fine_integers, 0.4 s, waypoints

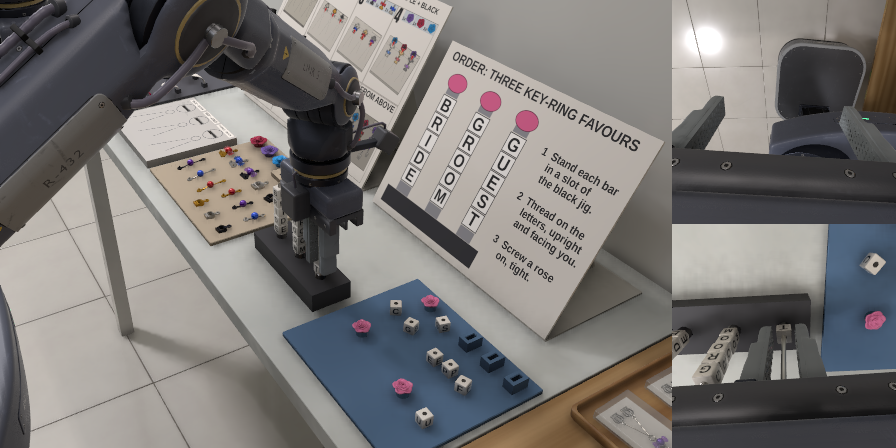R 535 37 55, 0 0 -100, 14 -99 0, 20. L 262 217 230, 0 0 -100, 0 -100 0, 110. Base. Camera 230 -654 615, 35 75 -56, 91 -42 0
53540,3727,5486,31331,2257,-6,2037,26173,21717,22994,31410,-1,-35,11000,0,0,0

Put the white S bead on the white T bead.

53697,3566,15154,31334,2261,-4,2037,26141,21707,23008,31420,-1,-17,11000,1,1,0
